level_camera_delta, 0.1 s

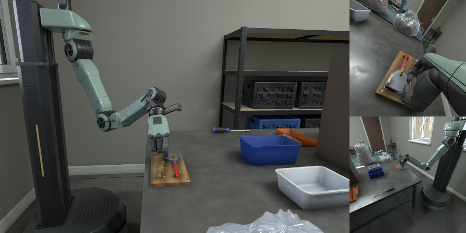R -32 332 776, 12 99 -8, 1 -8 -100, 2, tips 23 41 129, 24 70 131, 8 54 76, -13 52 68. Base. Camera 361, 0 22 98, 100 -1 0

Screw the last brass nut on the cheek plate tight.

R500500499495463503506t500497500i500504499m500500500r500499500 B500500500
